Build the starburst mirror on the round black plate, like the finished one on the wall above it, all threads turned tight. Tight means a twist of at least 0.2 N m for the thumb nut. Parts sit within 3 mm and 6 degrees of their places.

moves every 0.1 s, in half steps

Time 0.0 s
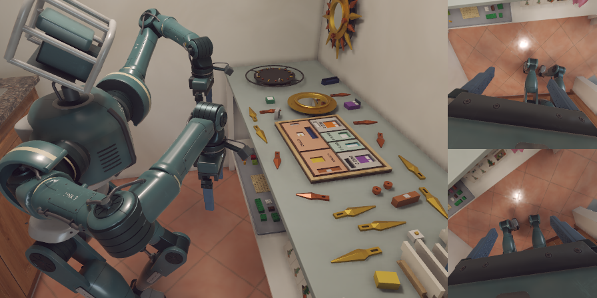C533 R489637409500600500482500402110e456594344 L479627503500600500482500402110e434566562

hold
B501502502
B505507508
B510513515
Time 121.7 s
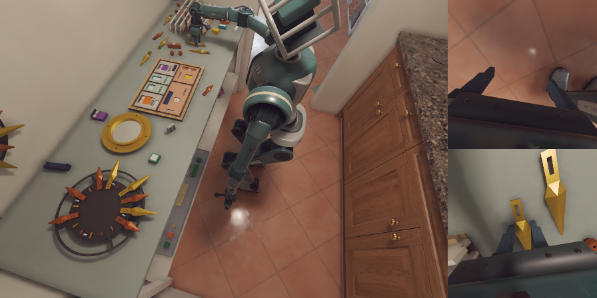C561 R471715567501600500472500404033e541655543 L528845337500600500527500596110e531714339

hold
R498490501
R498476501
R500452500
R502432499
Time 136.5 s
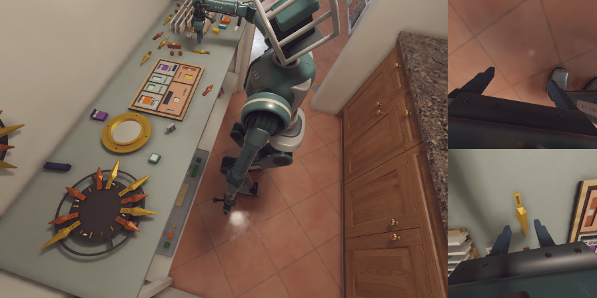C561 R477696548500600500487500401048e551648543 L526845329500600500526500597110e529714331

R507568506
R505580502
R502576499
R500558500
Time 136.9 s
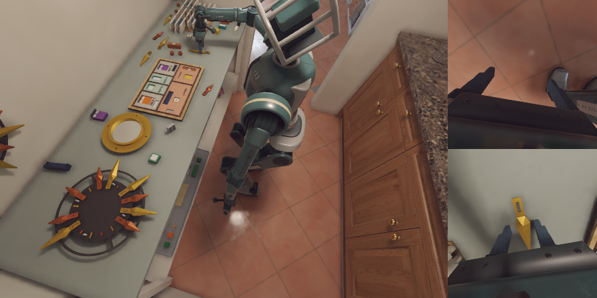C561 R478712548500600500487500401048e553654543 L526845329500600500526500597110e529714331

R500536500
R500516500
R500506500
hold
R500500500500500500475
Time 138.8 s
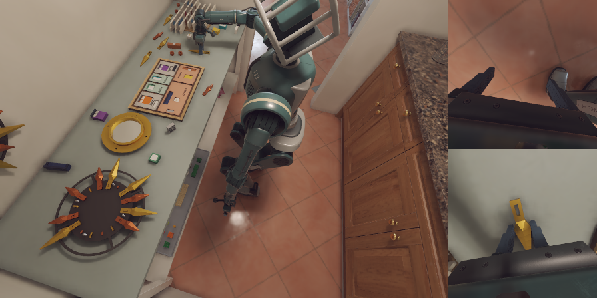C561 R478715548500600500487500401033e552655543 L526845329500600500526500597110e529714331

R500466500
R500436500
R500416500
R493412494500496500500
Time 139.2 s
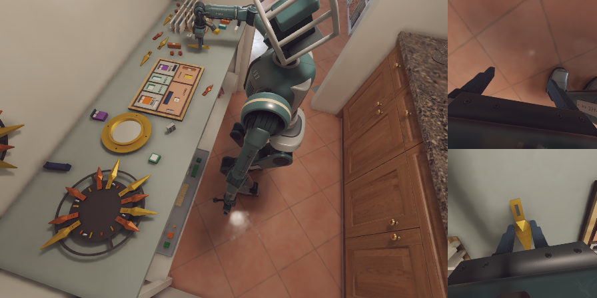C561 R478703548500600500486500401033e552652543 L526845329500600500526500597110e529714331

R480426485499488498500
R450454467499474498500
R425478450500460500500
R409494438503452501500
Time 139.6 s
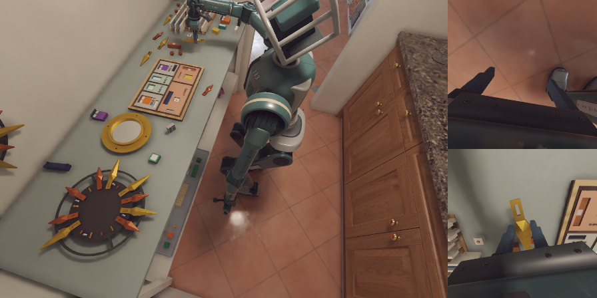C561 R468693542501600499504499400033e542648539 L526845329500600500526500597110e529714331

R409498438503450501500
R428500451501460502500
R453500468501474502500
R476500486501488502500
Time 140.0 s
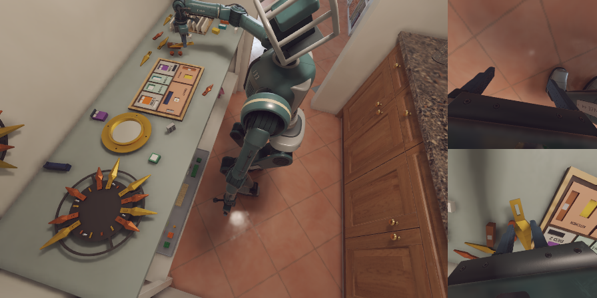C561 R453692532500600500532500405033e527647529 L526845329500600500526500597110e529714331

hold
R500500500
hold
hold
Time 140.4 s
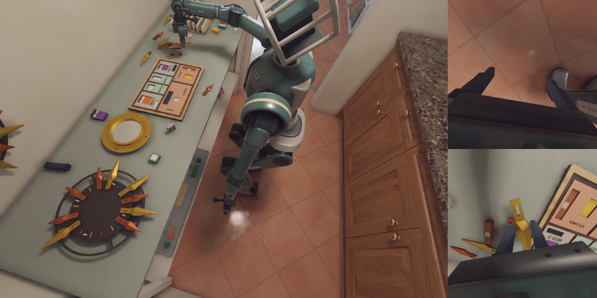C561 R452693532500600500534500406033e527647529 L526845329500600500526500597110e529714331

B500503505
B500508514
B501515524
B501520534
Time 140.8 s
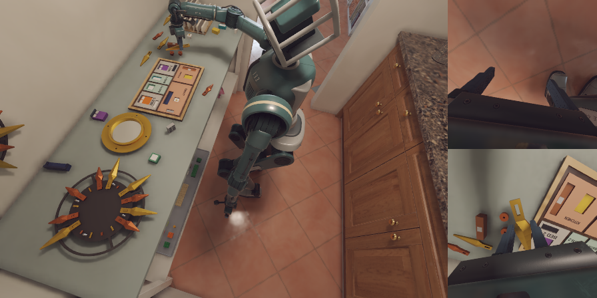C561 R447693524500600500537500407033e522647524 L528844324500600500523500597110e531715326

B501525542
B500529550
B500533555
B500535560
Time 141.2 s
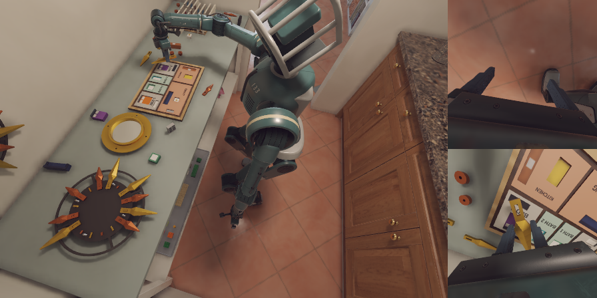C561 R430693494500600500550500413033e503647504 L537844307500600500509500600110e540714310

B500537563
B500537564
B500537563
B500535561
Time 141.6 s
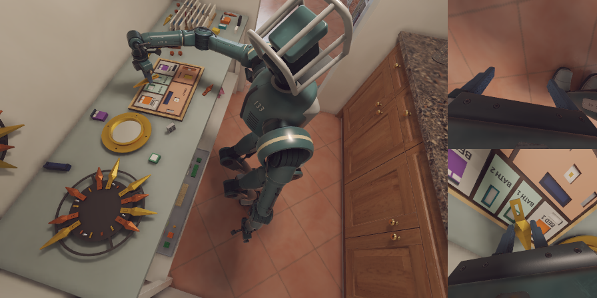C561 R413693451500600500565500424033e484647474 L554845287500600500490500600110e556714290

B500533557
B500530552
B501527545
B501522537
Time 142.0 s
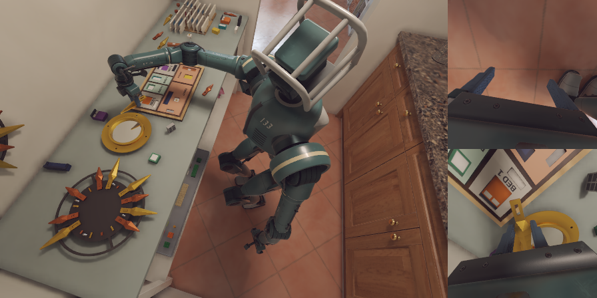C561 R406692413500600500576500435033e472647447 L570845273500600500475500597110e571714276

B501516528
B500510518
B500505509
B503503508
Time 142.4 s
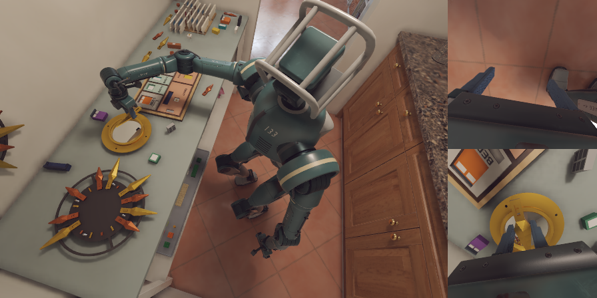C561 R405692398500600500579500439033e469647436 L577845268500600500469500595110e578714271

B509504517
B516509532
B523514546
B529519558
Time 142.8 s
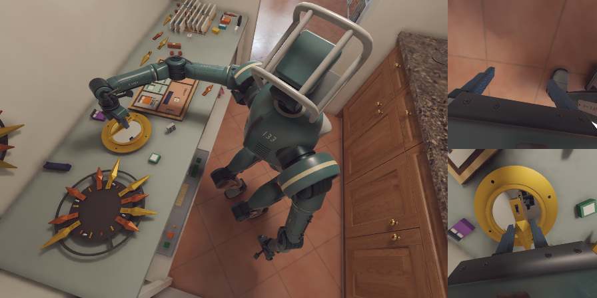C561 R398692379500600500584500446033e458647423 L580844264500600500462500592110e581715267

B533521567
B535523573
B536524576
B537525576
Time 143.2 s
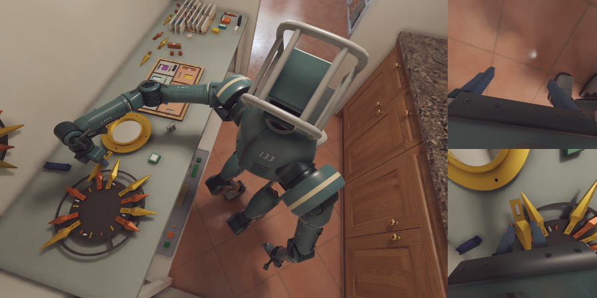C561 R388693329500600500593500465033e438647384 L590844254500600500443500582110e590714257

B536524574
B533522569
B529519561
B524516551
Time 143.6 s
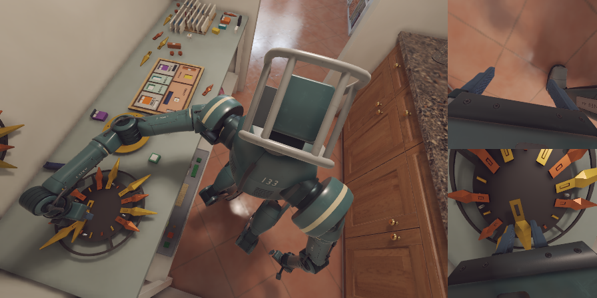C561 R389693279500600500599500484033e427647343 L602845246500600500428500569110e601714250

B519512538
B512507524
B505503510
hold
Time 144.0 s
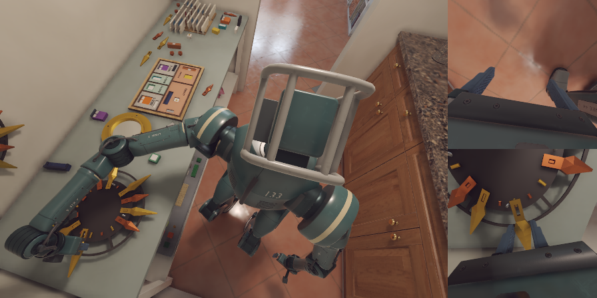C561 R392693259500600500600500492033e425647326 L607845244500600500423500563110e606714247

hold
hold
hold
hold
R496508500499500503500
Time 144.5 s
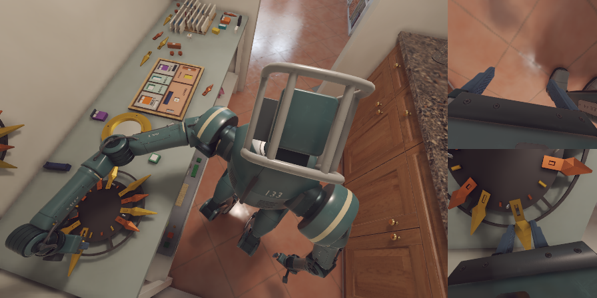C561 R392693260500600500600500492033e425647327 L607845244500600500423500563110e606714247

R489520500500500504500
R490540502
R491552500499500503500
R496548500
